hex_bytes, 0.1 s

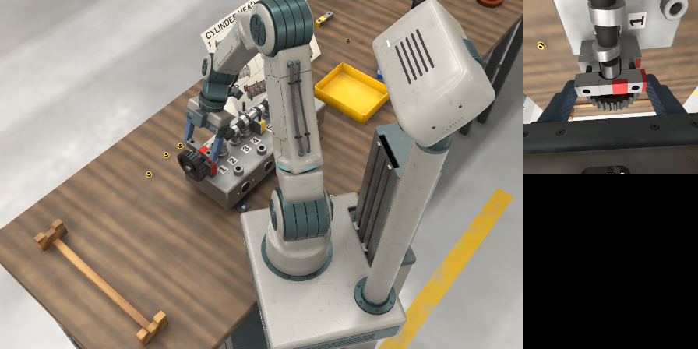R -158 1106 933, -26 91 -31, 76 0 -65, 83. Base. Camera 1312, 0 80 61, 100 0 0

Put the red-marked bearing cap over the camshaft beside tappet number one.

80C7FE81980080080056A800800800
